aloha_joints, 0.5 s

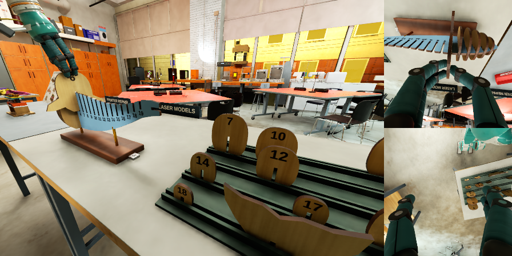R joints 19 147 19 88 -30 109 111, 291 -329 1333, 0 0 -100, 0 100 0, 126, tips 0 -75 146, 12 74 147, -12 74 147. L joints 106 131 -97 87 -69 79 78, 285 676 1078, 31 -1 -95, -18 98 -7, 0, tips 0 10 145, 12 -7 146, -12 -7 146. Torso joints 472. Base. Head 41 20. Camera 178 61 1065, 71 62 -34, 66 -75 0
[1.855, 2.292, -1.685, 1.527, -1.211, 1.380, 1.359, 0.00, 0.000, 0.010, 0.145, 0.012, -0.007, 0.146, -0.012, -0.007, 0.146, 0.334, 2.562, 0.331, 1.530, -0.529, 1.905, 1.935, 1.00, 0.000, -0.075, 0.146, 0.012, 0.074, 0.147, -0.012, 0.074, 0.147, 0.472, 0.000, 0.000, 0.000, 0.719, 0.349]

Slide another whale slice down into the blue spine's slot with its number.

[1.829, 2.300, -1.771, 1.565, -1.196, 1.267, 1.345, 0.00, 0.000, -0.015, 0.131, 0.012, 0.013, 0.136, -0.012, 0.013, 0.135, 0.334, 2.562, 0.331, 1.530, -0.530, 1.905, 1.935, 1.00, 0.000, -0.075, 0.146, 0.012, 0.074, 0.147, -0.012, 0.074, 0.147, 0.472, 0.000, 0.000, 0.000, 0.718, 0.349]
